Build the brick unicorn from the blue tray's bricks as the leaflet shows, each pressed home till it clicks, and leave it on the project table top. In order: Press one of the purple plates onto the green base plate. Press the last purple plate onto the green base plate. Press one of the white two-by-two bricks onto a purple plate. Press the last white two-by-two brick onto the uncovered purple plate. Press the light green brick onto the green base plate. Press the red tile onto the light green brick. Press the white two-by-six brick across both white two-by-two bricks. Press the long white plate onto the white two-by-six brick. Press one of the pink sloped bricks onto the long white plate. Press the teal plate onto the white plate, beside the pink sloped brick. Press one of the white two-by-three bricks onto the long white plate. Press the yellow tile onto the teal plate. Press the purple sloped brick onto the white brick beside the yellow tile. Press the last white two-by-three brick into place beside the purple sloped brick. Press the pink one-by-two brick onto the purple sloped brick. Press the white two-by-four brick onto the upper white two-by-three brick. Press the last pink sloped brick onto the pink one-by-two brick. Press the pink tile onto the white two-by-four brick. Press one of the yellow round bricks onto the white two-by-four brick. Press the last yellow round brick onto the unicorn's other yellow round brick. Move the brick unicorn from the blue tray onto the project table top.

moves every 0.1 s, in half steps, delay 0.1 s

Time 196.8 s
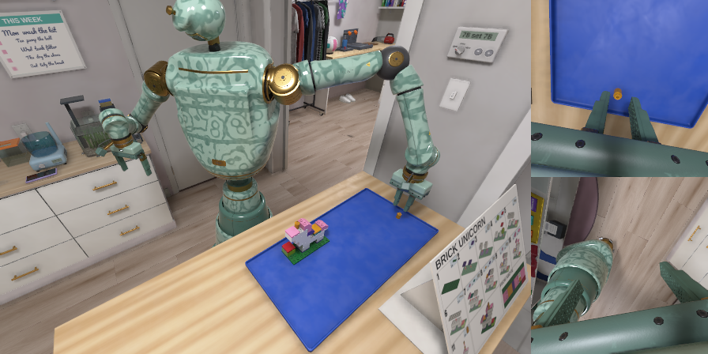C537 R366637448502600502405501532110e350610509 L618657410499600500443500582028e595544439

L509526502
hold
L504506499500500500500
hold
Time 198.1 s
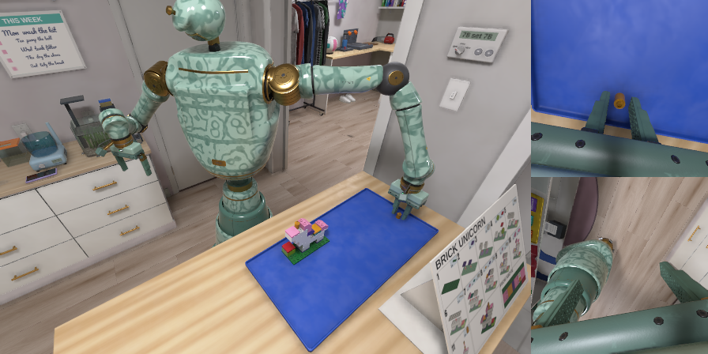C537 R366637448501600502405501532110e350610509 L620668411500600500443500582028e595552434

hold
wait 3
L506508500
hold
hold
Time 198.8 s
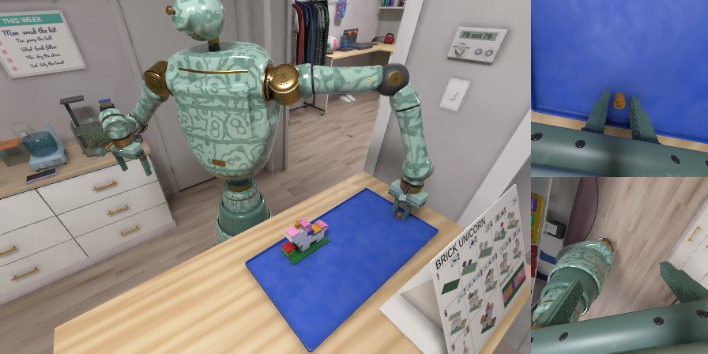C537 R365637448501600502405501532110e350610509 L620668411500600500443500582028e595553434

L504506499500500500472
hold
L506506500
hold
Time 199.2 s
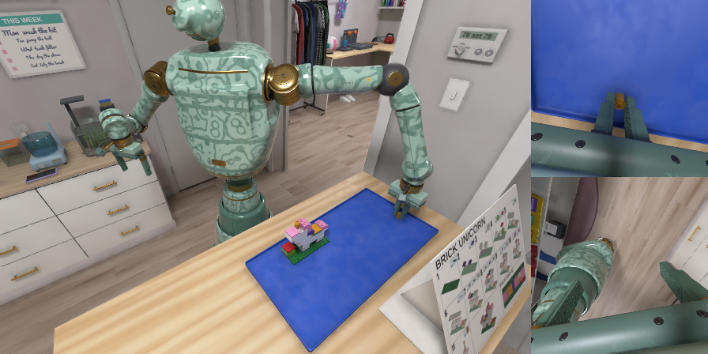C537 R365637448501600502405501532110e350610509 L620668411500600500443500582014e595553434

hold
hold
L496494495
L482482489
L455474482
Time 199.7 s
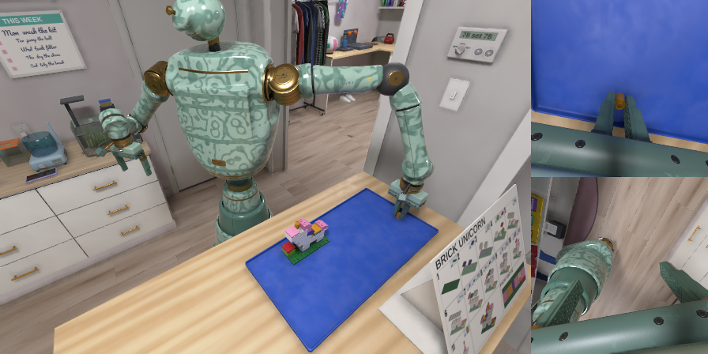C537 R366637448501600502405501532110e350610509 L619668411500600500443500582014e595552435

L427470472
L414464465
L410464464
L407464463
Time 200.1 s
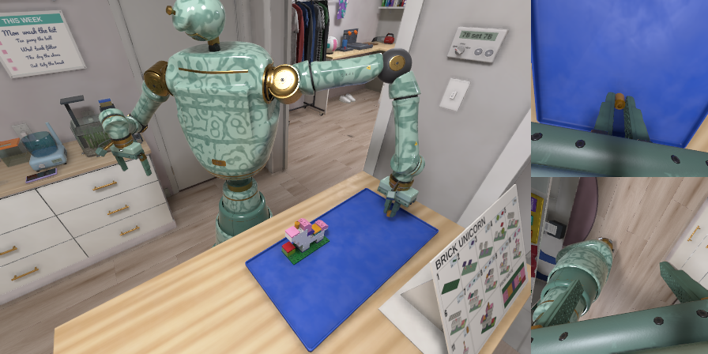C537 R366637448501600502405501532110e350610509 L607661407501600500443500582014e593542433

L409464463
L409464463501502502500e487458498
L407464463e490468501
L410464464e492476500
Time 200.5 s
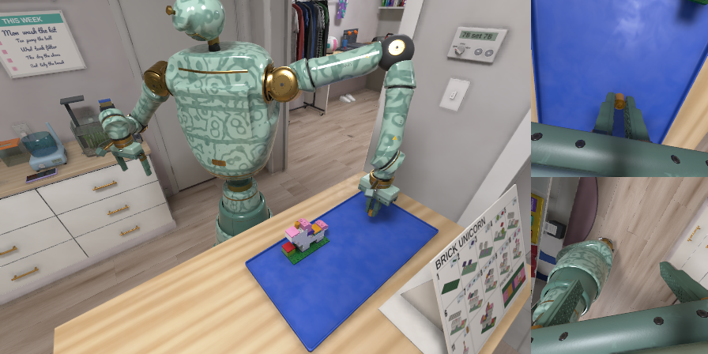C537 R365637448501600502405501532110e350610509 L584651399501600500443500582014e591534430

L410466464
L407464463
L408464465
L410464464
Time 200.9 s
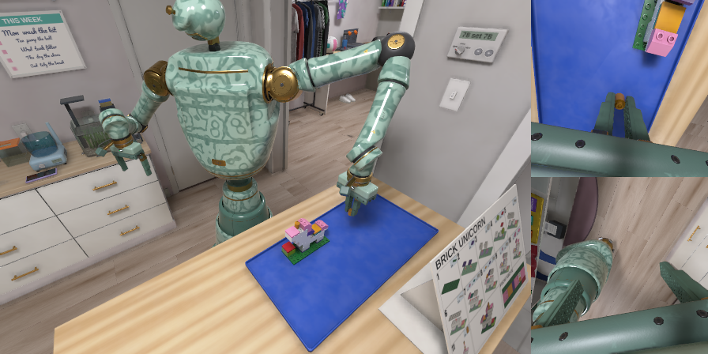C537 R365637448501600502405501532110e350610509 L566644393501600500444500583014e590533428

L408464465
L407466463
L406470464
L408478465
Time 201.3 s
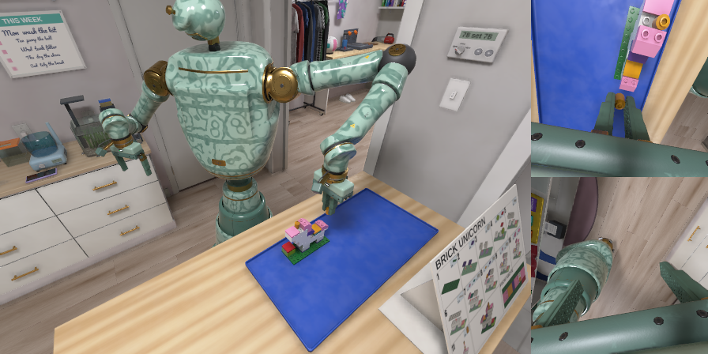C537 R365637448501600502405501532110e350610509 L542634385501600500444500583014e590541422

L415486467e481668458
L433500470e467650460
L449512478
L473518487
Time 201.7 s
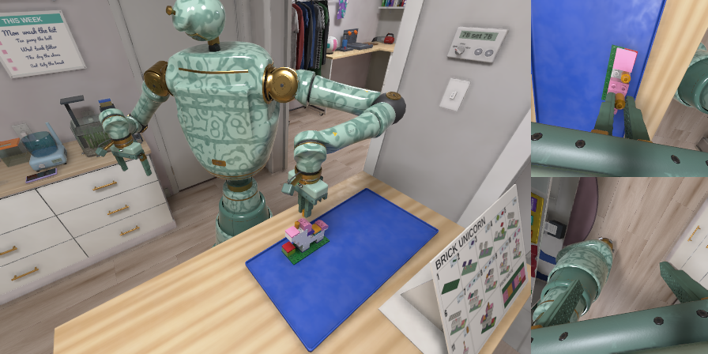C537 R366637448501600502405501532110e350610509 L524630378500600500444500583014e587571414

L493518496
hold
hold
hold
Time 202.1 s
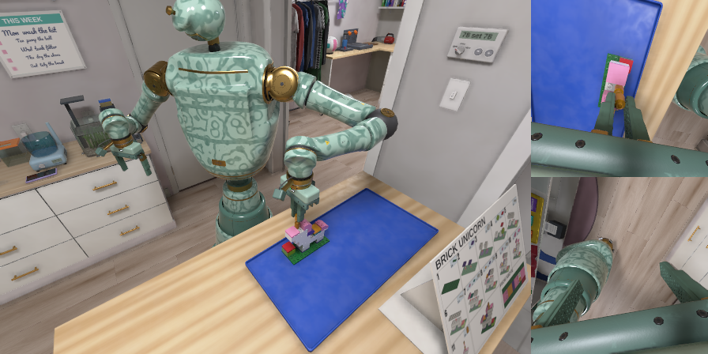C537 R366637448501600502405501532110e350610509 L520632377500600500444500583014e584578412

hold
L503506497
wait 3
L503506497
L503508495
L503510497
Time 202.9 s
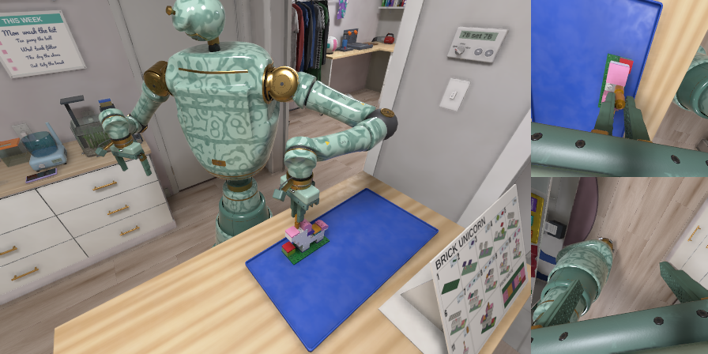C537 R366637448501600502405501532110e350610509 L520632377500600500444500583014e584578412

L503510497
L503512497
L504512499
L504512499
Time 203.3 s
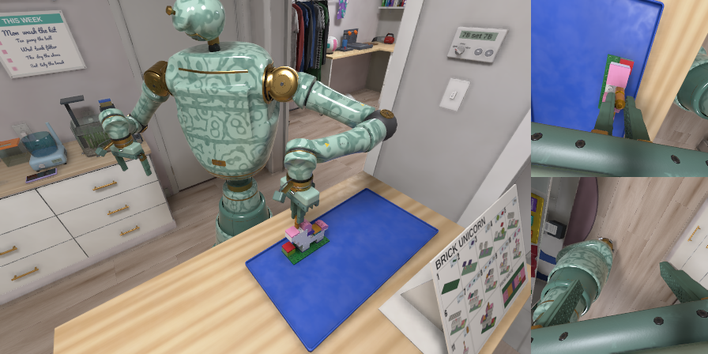C537 R366637448501600502405501532110e350610509 L520634376500600500444500583014e584579412

L506512498
hold
hold
hold
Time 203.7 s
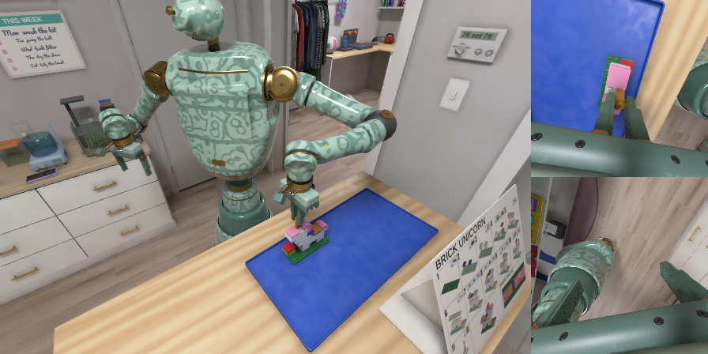C537 R365637448501600502405501532110e350610509 L520635377500600500444500583014e584579412

L504504499
L504502499
L503504497
L505508496
hold
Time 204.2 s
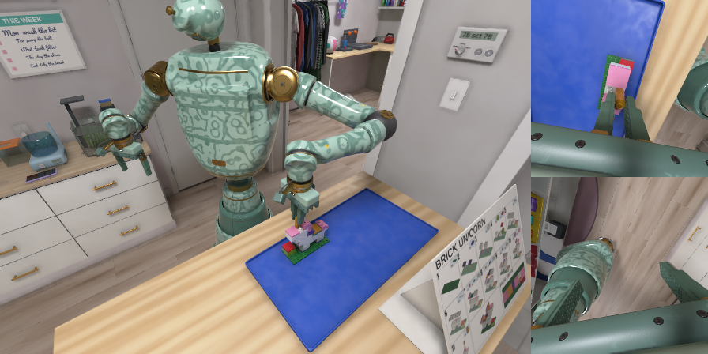C537 R366637448501600502405501532110e350610509 L520635377500600500444500583014e584579412

hold
hold
L504510499
L504512499
L504514499
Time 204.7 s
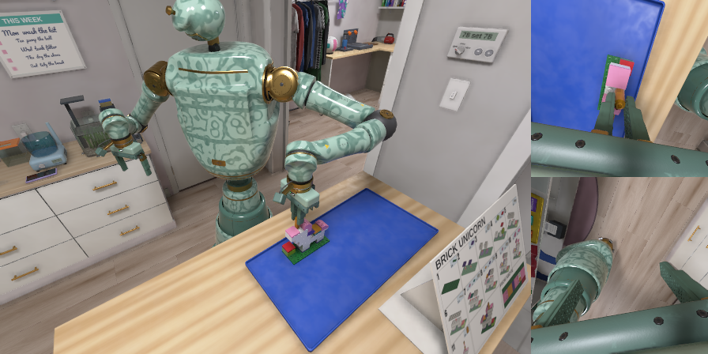C537 R365637448501600502405501532110e350610509 L520635377500600500444500583014e584579412

L506516498
hold
hold
L504512499
L503510497502500499532
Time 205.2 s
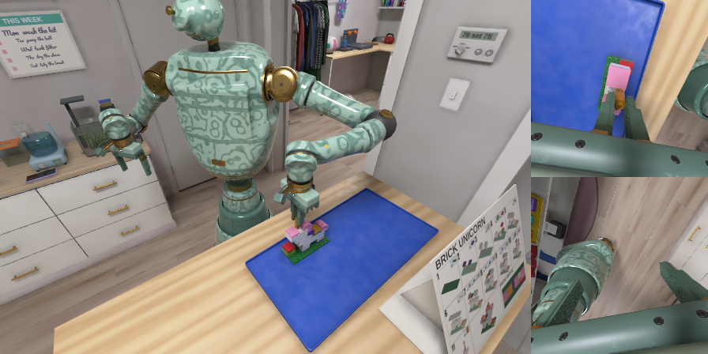C537 R365637448502600502405501532110e350610509 L520635377500600500444500583014e584579412

hold
L501506498500500500500
L502502499
L506502500
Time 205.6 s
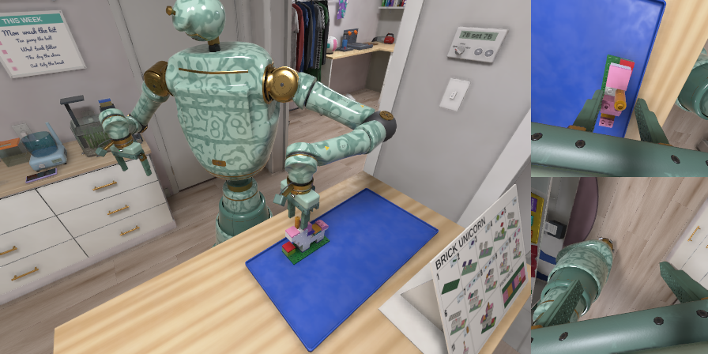C537 R366637448501600502405501532110e350610509 L520636377500600500444500583046e584580412

L520504502
L533508505500502500500
L533528507
L526552505
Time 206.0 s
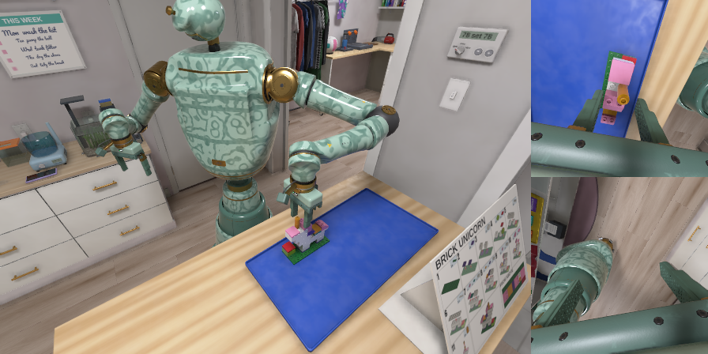C537 R365637448501600502405501532110e350610509 L523636378500600500444500583046e586575414

L515564500
L506564498
L503548497
L503530497
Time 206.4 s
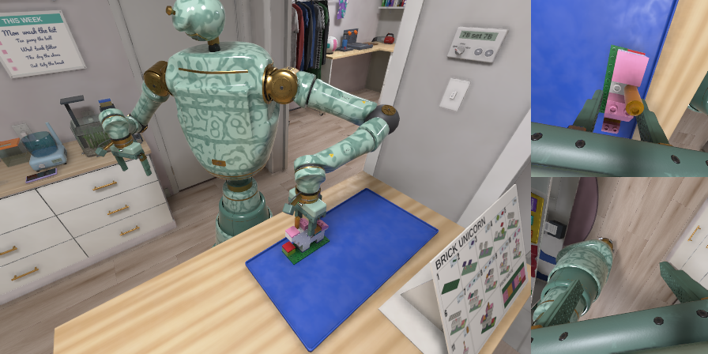C537 R366637448501600502405501532110e350610509 L526647379500600500445500583046e587578416

L503516497
hold
hold
hold
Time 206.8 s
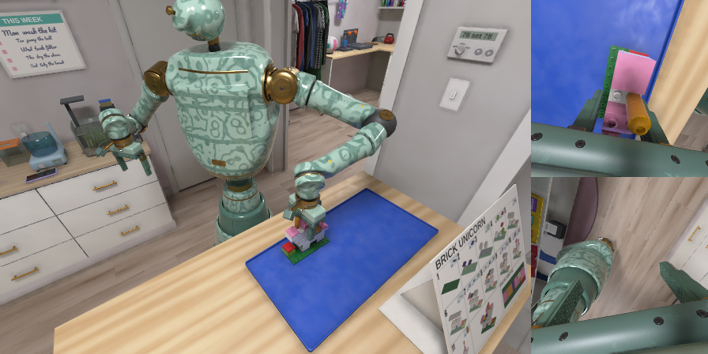C537 R366637448501600502405501532110e350610509 L526651378500600500445500583046e586580416

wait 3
L501502498
hold
hold
L503504497
L503504497500500500460
L503504497500500500460
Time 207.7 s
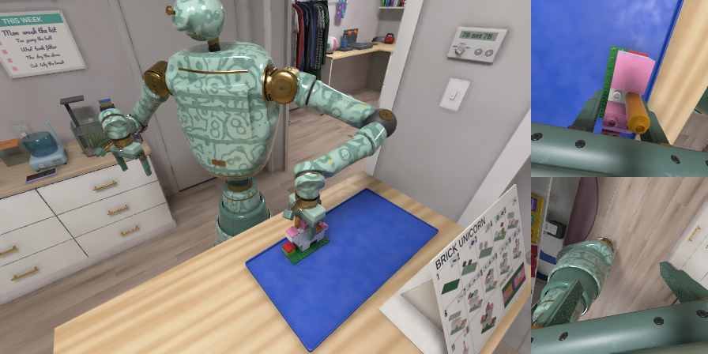C537 R366637448501600502405501532110e350610509 L526651378500600500445500583046e586580416

L501504498500500500460
L503504497500500500490
L503504497500500500490
L503504497500500500490
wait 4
L493496492
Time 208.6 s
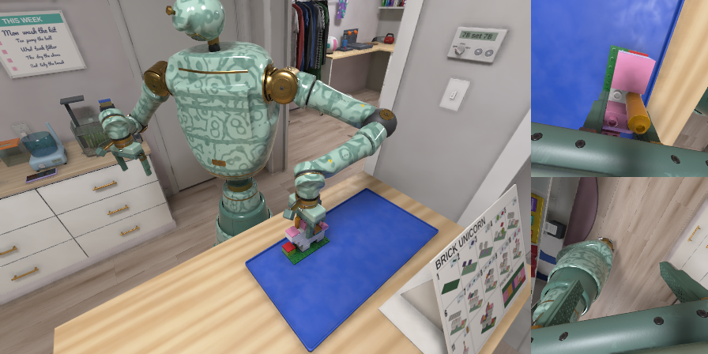C537 R365637448501600502405501532110e350610509 L526651378500600500444500583031e586580416

L479488485
L454484472
L429484459502500501500
L414486449
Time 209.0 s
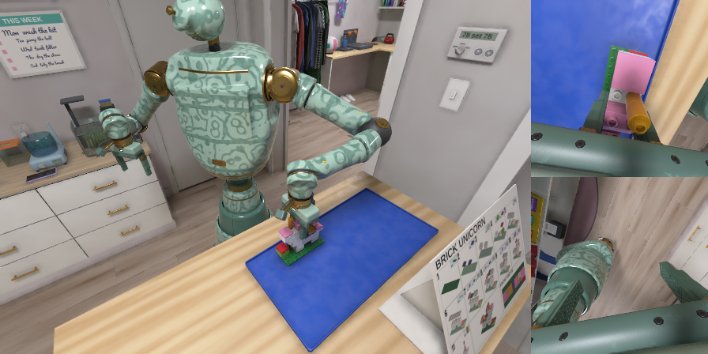C537 R366637448501600502405501532110e350610509 L519648375500600500445500583031e583585414

L409490448
L407496449e406548436
L407498449e403538441
L409502448
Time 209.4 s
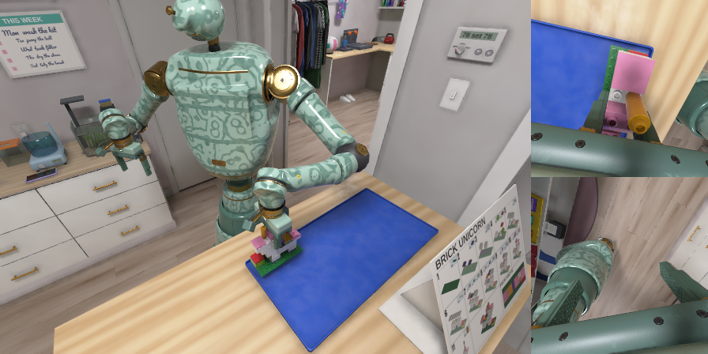C537 R366637448501600502405501532110e350610509 L499645364500600501445500583031e565598400

L409504446
L407504447
L407504449
L409506448
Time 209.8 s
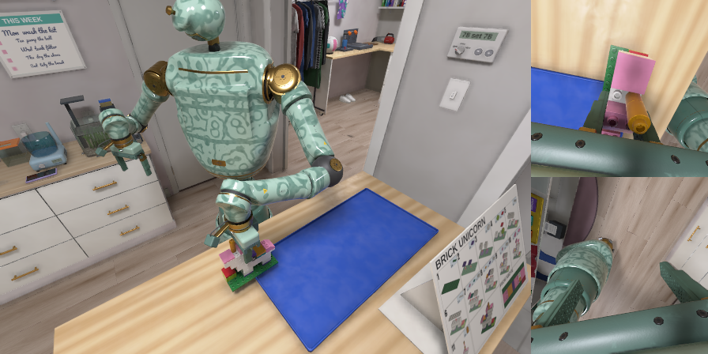C537 R365637448501600502405501532110e350610509 L481645354501600501445500583031e544602389

L412510449501498502500e391500478
L426522455
L446532466499500502500
L471536480
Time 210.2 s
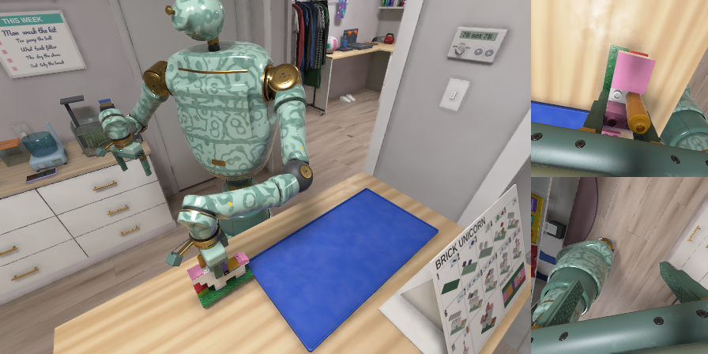C537 R365637448501600502405501532110e350610509 L460647343501600501445500583031e522602384

L491532490
L500526494
L501520496
hold
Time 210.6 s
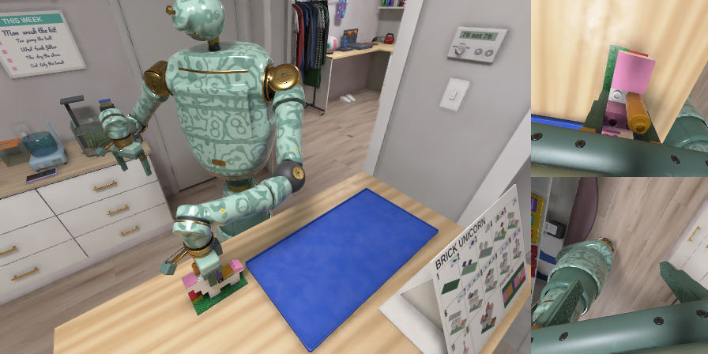C537 R366637448501600502405501532110e350610509 L458651342500600500445500583031e516603385

hold
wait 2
L503510497
L503508497500500500513
L503506497
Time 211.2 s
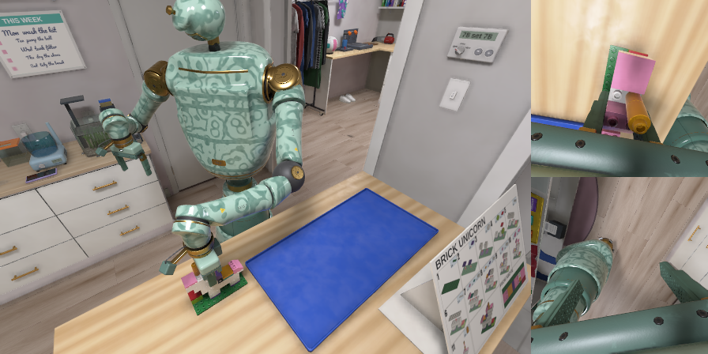C537 R366637448501600502405501532110e350610509 L457651342500600500445500583031e516603384

hold
hold
L501502498
L501488498
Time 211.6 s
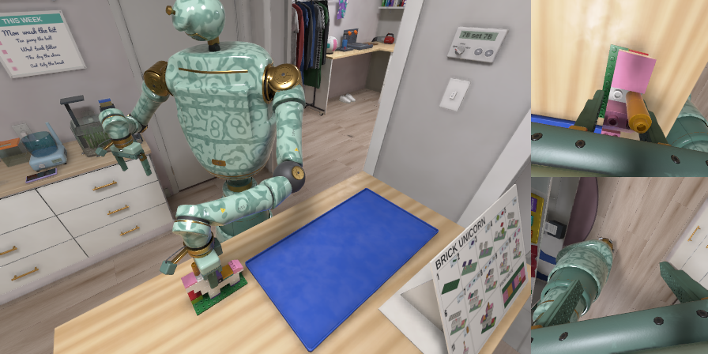C537 R366637448501600502405501532110e350610509 L458652342500600500445500583044e516603385

L501468496
L501438496
L501412496502500501540
L501398498502500501540
